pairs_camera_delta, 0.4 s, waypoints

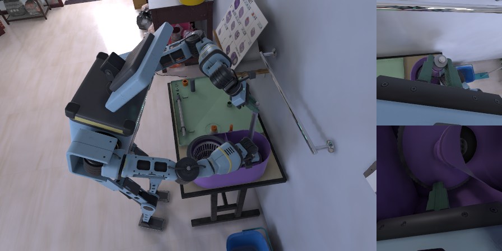R 294 210 1295, 15 53 83, 98 -22 -4, 0. L 279 -76 1043, 74 51 43, -17 77 -62, 24. Base. Camera 1959, -7 -63 -77

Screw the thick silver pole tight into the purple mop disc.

R: position x=+0 y=+1 z=+2 rotation rx=-0.1 ry=+0.0 rz=+0.0 grip=+1 | L: position x=+1 y=+0 z=+0 rotation rx=+2.1 ry=+24.5 rz=+29.7 grip=-24 | base forward=+0 left=+0 turn_left=+0.0
